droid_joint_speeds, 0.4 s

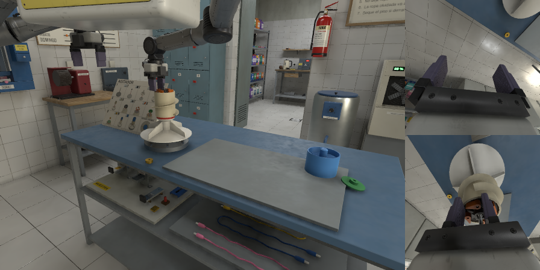R joints 72 -13 -94 59 75 -80 6, 497 183 268, 0 1 -100, 93 -37 0, 36. L joints 1 64 -4 144 72 -109 52, 289 344 375, 0 0 -100, 0 -100 0, 94. Torso joints 508. Base. Camera -438 -314 404, 90 27 -33, 29 -96 1

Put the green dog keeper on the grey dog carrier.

[0.06, 0.02, 0.05, 0.08, 0.02, -0.07, 0.04, 0.62, 0.00, 0.00, 0.00, 0.00, 0.00, 0.00, 0.00, 0.00, 0.000, 0.000, 0.000, 0.000]
